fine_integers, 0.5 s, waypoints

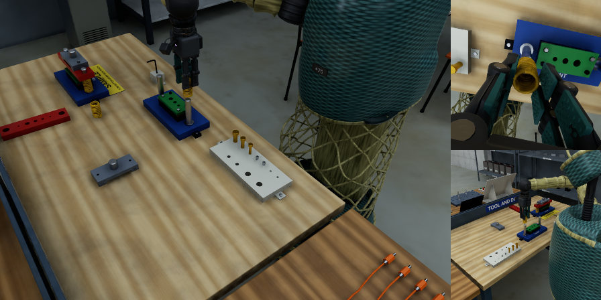R 578 -206 1013, 0 0 -100, -17 -99 0, 28. Base. Camera 1162 624 1632, -50 -56 -67, -75 66 1
57837,-20598,101302,-31284,2693,-51,2787,0,0,0

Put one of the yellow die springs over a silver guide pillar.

58076,-20715,100769,-31298,2706,-111,11,2,1,-1
